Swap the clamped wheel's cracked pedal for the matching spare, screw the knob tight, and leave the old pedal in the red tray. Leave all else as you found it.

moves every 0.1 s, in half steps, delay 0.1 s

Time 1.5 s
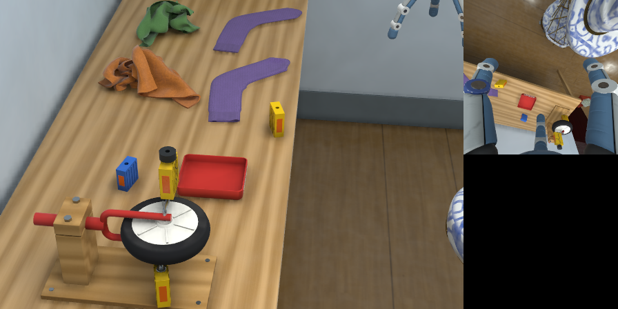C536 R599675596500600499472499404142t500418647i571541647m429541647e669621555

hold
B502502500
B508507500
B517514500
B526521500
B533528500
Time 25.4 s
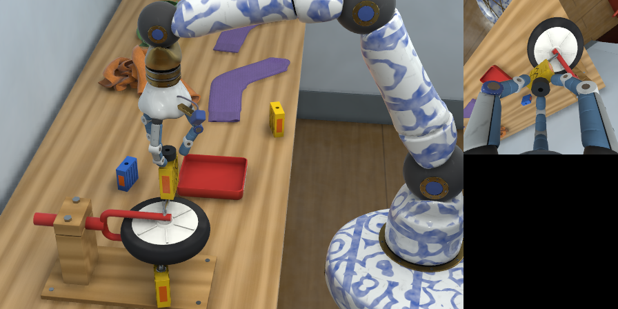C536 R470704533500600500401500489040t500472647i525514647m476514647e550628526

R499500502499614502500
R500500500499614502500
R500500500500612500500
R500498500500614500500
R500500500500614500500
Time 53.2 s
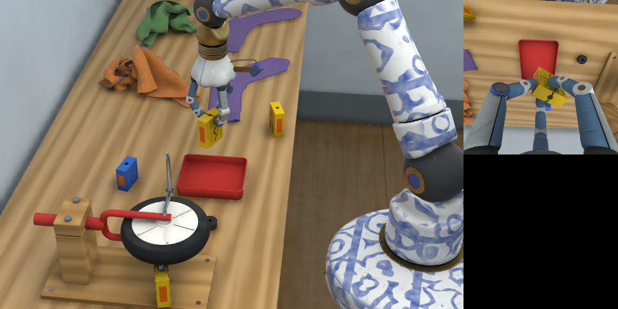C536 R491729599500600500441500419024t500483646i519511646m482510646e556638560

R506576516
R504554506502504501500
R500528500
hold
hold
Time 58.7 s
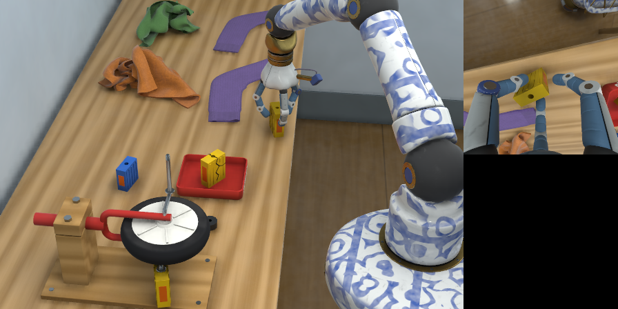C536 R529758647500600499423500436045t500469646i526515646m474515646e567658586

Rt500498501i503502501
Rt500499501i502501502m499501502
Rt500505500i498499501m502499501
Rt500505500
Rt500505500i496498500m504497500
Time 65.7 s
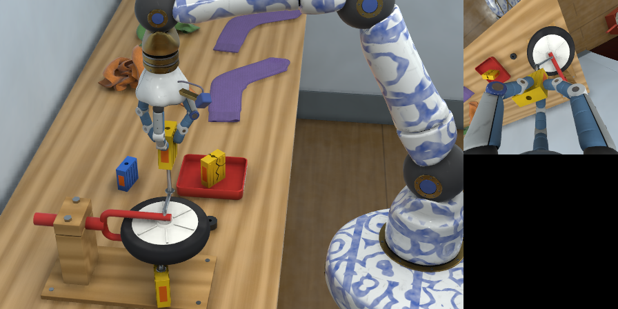C536 R470695529500600500407500462022t500478646i511506645m481511646e551628531

R500508496503500497500
R499518493507500499500i493496497
R499534493509500500500
R501544494
R499550497503500499500
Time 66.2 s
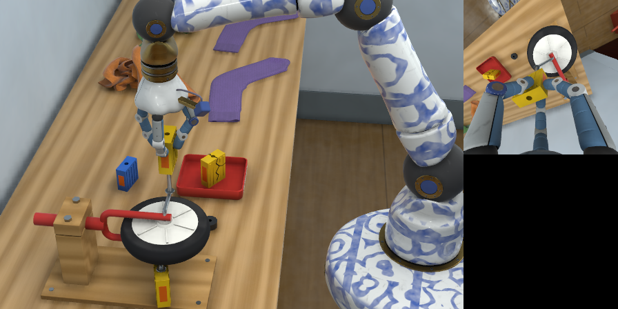C536 R470699528501600504407502462022t500478646i511506645m481511646e550629530

R500548500
R500540500
R502528501
R500518500
R500512500
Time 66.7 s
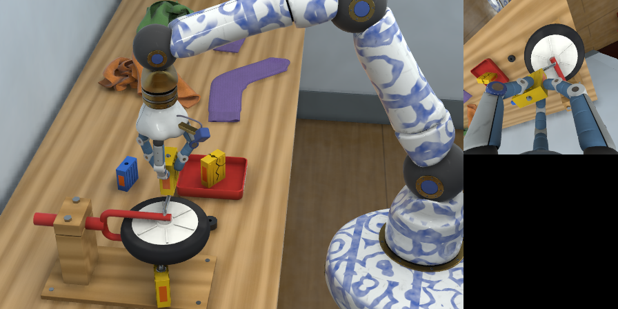C536 R470710528501600505407503462022t500478646i511506645m481511646e548630531

hold
hold
hold
R500500500500504500500t500505498i496498498m506495497
R500500500500508500500t500501500i499500500m501500500
Rt500499500i501500500m499500500
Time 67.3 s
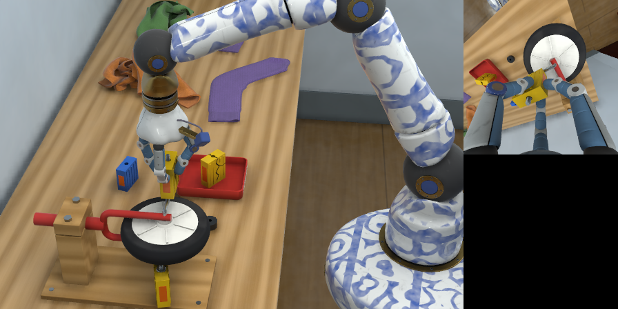C536 R470712528501600505407503463022t500478646i511506645m481511646e548630531

R500496500t500498500i502501500m499500500
R500484500t500498500i502501500m498500500
R500468500t500497500i503502500m498501500
R503450499t500492500i512507501m492504500
R504440500500498500500t500488500i517510501m489506500
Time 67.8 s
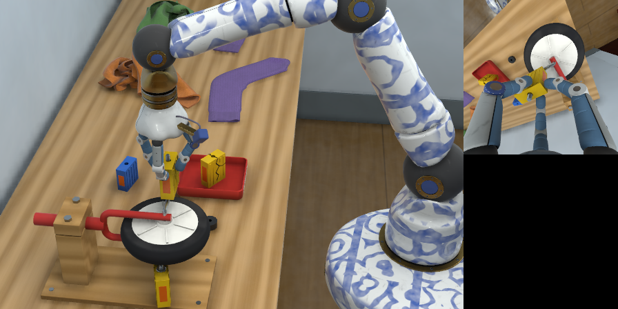C536 R469708528501600505406503466028t500475646i514508646m479512646e548630530

R517444505500488500500t500491500m492505500
R534456513498474499500
R553468523499448497500
R565478531498424495500
R564492537498410495500
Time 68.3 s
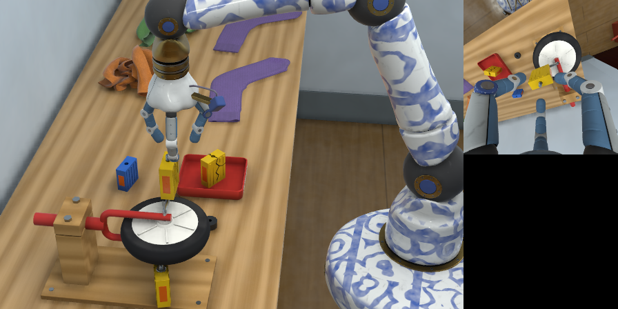C536 R476696530500600504415503448055t500464647i530517647m469518646e557626529

R553504543498408495500
R539518546498408495500
R527528547498408495500
R517538547497406497500
R509544543499406497500
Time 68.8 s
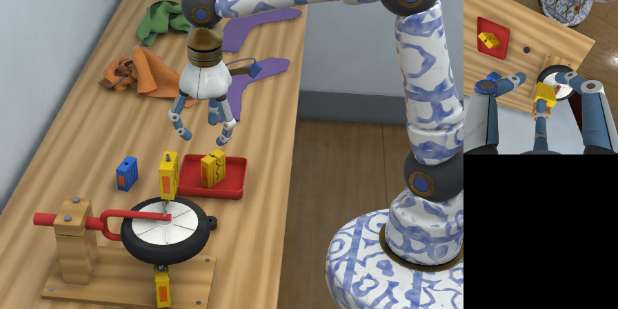C536 R489698541500600503480503402055t500464647i531518647m469518646e568622529

R505550539499408497500e493508532
R501554538499408497500
R499564537498406499500
R496574533498410499500
R494588533500434500500
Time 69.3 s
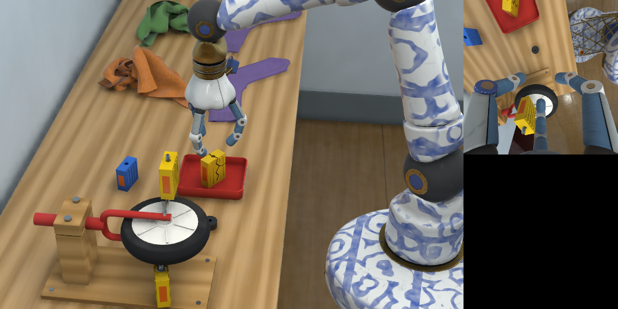C536 R490712552500600501560500420055t500464647i531518647m469518646e566624537

R495600531500460500500
R496606524499482502500
R496608518
R496608514
R497602507502500501500
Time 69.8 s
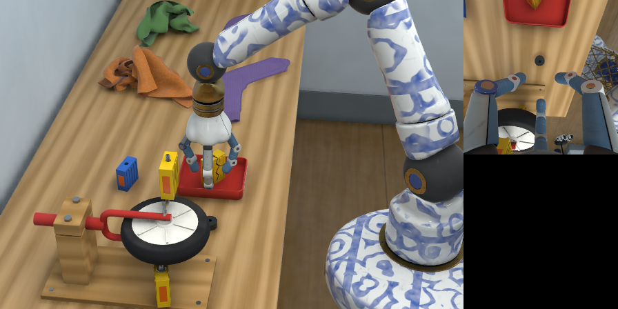C536 R488738559500600499584499445055t500464647i531518647m469518646e557632550

R498582504
R501558503
R502528501
R501508498
hold
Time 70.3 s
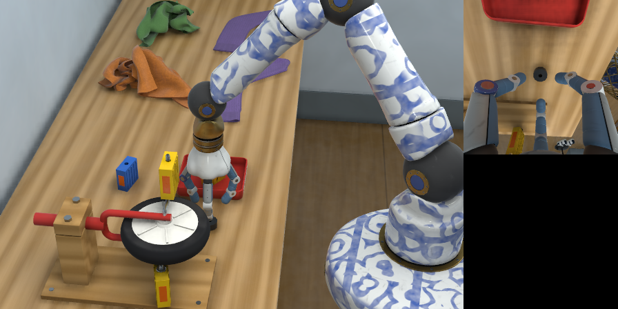C536 R488757560500600500584500445055t500464647i531518647m469518646e548639556

hold
R499514502t500503500i497498500m502499500
R499528502t500505500i495497500m504498500
R499540502
R500544500t500501500i499500500m501499500
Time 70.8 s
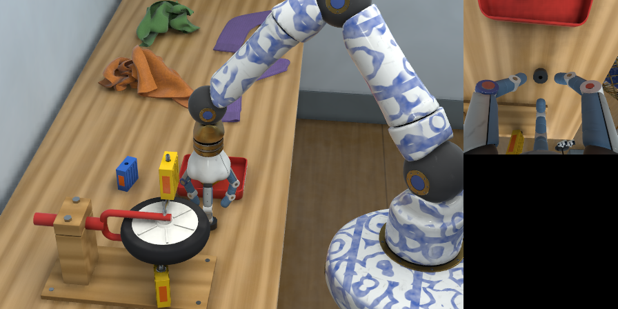C536 R488760560500600500584500445051t500466647i529516647m471517646e547641556

R500540500t500504499i495497498m504497499
R500532500t500501500i499500500m501499500
R500518500t500503499i496497499m503498499
Rt500506498i492495497m508496497
Rt500500501i502501501m500500501
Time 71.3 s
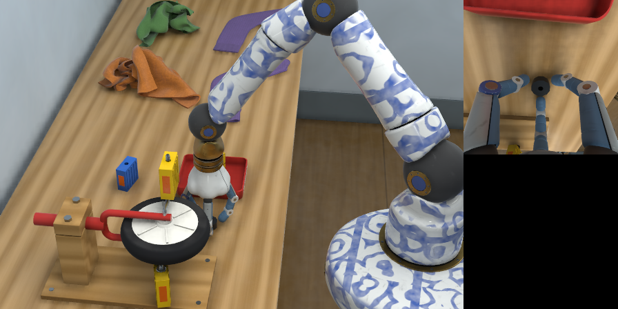C536 R488769560500600500584500445043t500470646i525514646m474515646e542645558

Rt500498501
hold
Rt500502500i498499500m501499500
Rt500505500i495497500m504497500
hold
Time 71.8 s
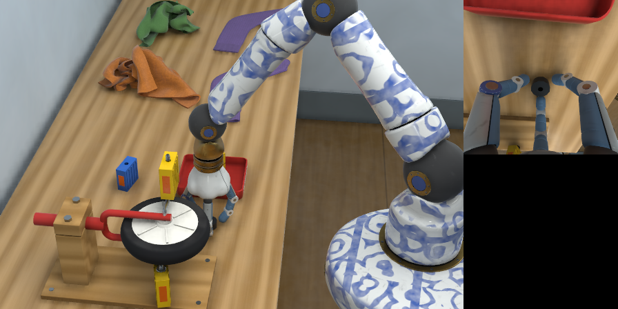C536 R488769560500600500584500445043t500471646i525515647m475515647e542645558

Rt500504500i495498500m504498500
Rt500505500i495497500m504498500
Ri495497500m504498500
Rt500505500i495497500m504498500
Rt500502499i497498498m503498499
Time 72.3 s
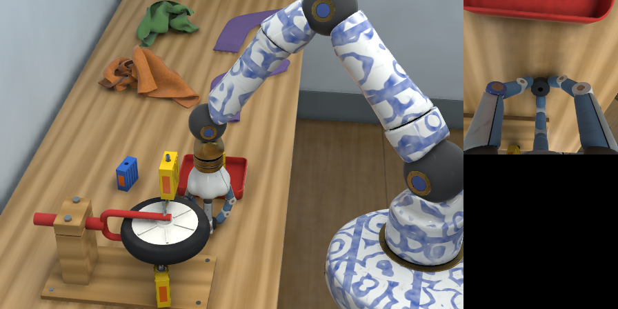C536 R488769560500600500584500445029t500478647i519511647m480511647e542645558

Rt500506497i492495495m508496496
Rt500510495i487492492m513493493
R502498501t500511495i486492493m514492493
R502482501
R500462500t500507497i490495496m508495496
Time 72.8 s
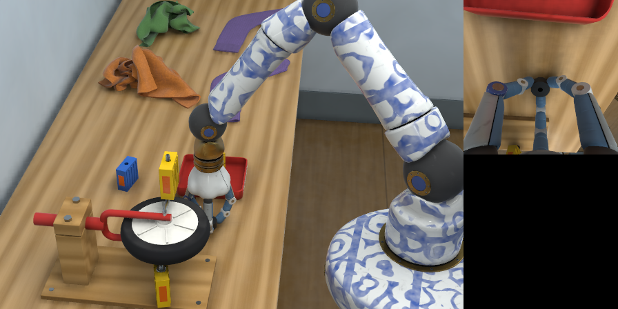C536 R488768560500600500584500445026t500479646i518510646m482511646e542645558

R499434497500498500500
R499412497500494500500
R499400497498488499500i490494495m510494495
R497396497498484499500t500508497i489493495m511494495
R494394493499482497500t500510496i487492493m513493494
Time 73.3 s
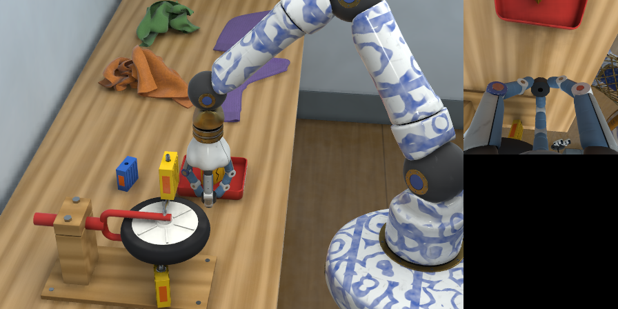C536 R488748560500600500587500450026t500479646i518510646m481511646e551637554

R494394489501480498500
R491394485500480500500
R490396483500478500500
R486396478499478497500m513492494
R481398474499478497500
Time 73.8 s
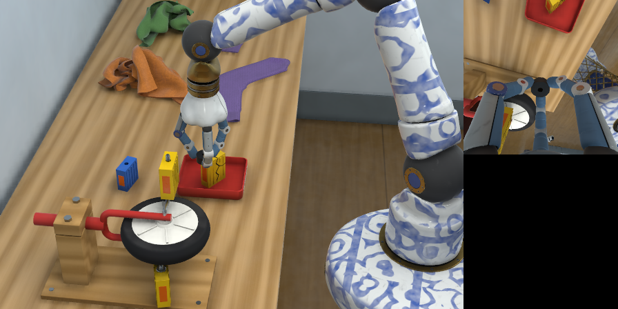C536 R486720556499600501594501467026t500479646i517510646m482511646e561629547

R477402468498478499500
R474408460500478500500
R466414448500480500500
R459428438498482499500
R455452434498486499500
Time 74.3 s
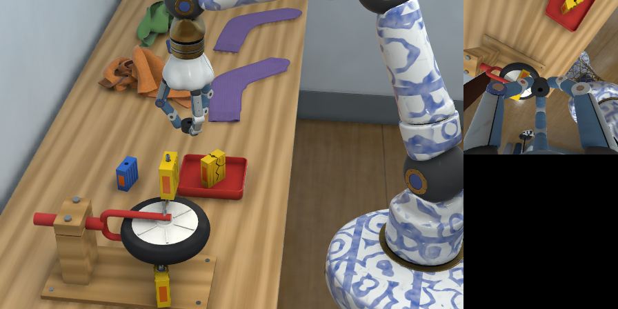C536 R479696545500600500599501486026t500479646i517510646m482510646e561627542

R456476437500488500500
R465502450500492500500
R480516467t500509497i489493495m511494495
R489514484t500507497i491494496m509495496
hold
